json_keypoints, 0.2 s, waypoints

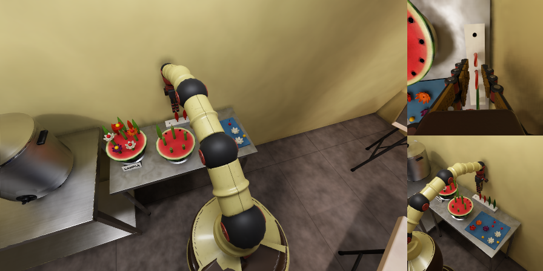R 816 -200 176, 0 0 -100, 94 -34 0, 24. Camera 41 144 982, 47 -36 -81, -60 -80 0
{"arm": {"points": [815.4, -199.9, 296.4, 794.8, -192.6, 176.4, 836.5, -207.4, 176.5]}}

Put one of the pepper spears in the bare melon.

{"arm": {"points": [815.4, -200.3, 266.4, 794.8, -192.6, 146.4, 836.5, -207.4, 146.5]}}
